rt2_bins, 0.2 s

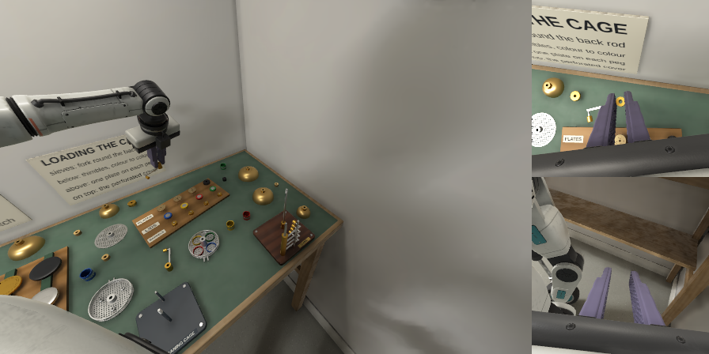R 243 -161 703, 13 88 -46, 99 -14 0, 30. L 507 560 995, 12 46 -88, 97 -23 1, 14. Base. Camera 149 31 1362, 72 28 -64, 36 -93 0

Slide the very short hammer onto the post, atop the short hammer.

0 128 128 128 128 128 128 195 118 89 139 129 127 191 255 128 128 128
